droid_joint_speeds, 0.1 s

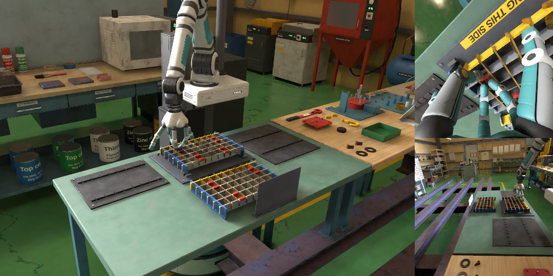R joints 53 22 127 6 30 -58, 324 -329 62, 6 1 -100, 100 -1 6, 18, tips 0 -16 147, 98 -31 140, 10 14 147, -10 15 146, -98 -32 141. Torso joints 721. Base. Camera 1468 -1028 703, -73 55 -41, 59 81 3

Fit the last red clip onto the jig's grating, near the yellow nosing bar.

[-0.03, -0.35, -0.07, -0.15, 0.49, 0.18, 0.87, 0.000, -0.014, 0.000, 0.016, -0.013, -0.015, 0.000, 0.000, 0.000, 0.000, 0.000, 0.000, -0.022, -0.003, -0.010, 0.000, 0.000, 0.000, 0.00]
